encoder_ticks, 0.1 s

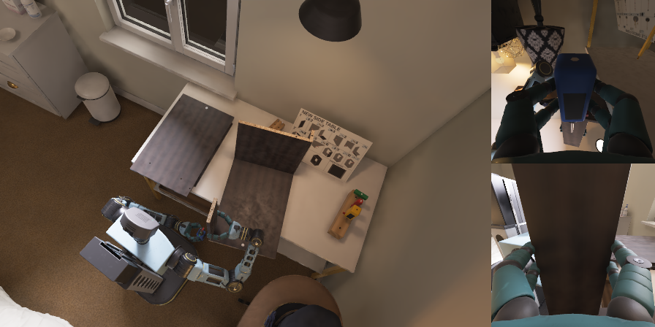R joints 28 59 15 109 -16 93 -131, 294 -243 907, -32 95 0, 95 32 0, 103, tips 18 -59 131, 19 60 132, -19 60 132, -19 -59 131. L joints 11 25 -74 105 1 23 -72, 265 -163 534, 18 -95 26, 98 18 -3, 34, tips 19 26 130, 19 -25 130, -19 -25 130, -19 26 131. Torso joints 301. Base. Camera 21 -468 2448, 37 17 -91, 57 -82 8
2366,2723,2215,3289,1866,3107,562,103,18,-59,131,19,60,132,-19,60,132,-19,-59,131,2173,2337,1208,3242,2064,2306,1234,34,19,26,130,19,-25,130,-19,-25,130,-19,26,131,301,0,0,2048

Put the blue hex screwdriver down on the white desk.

2341,2725,2244,3299,1856,3094,571,97,18,-60,131,19,61,132,-19,62,132,-19,-60,131,2173,2337,1207,3243,2064,2305,1235,19,19,-15,107,19,28,90,-19,28,89,-19,-29,87,301,0,0,2048
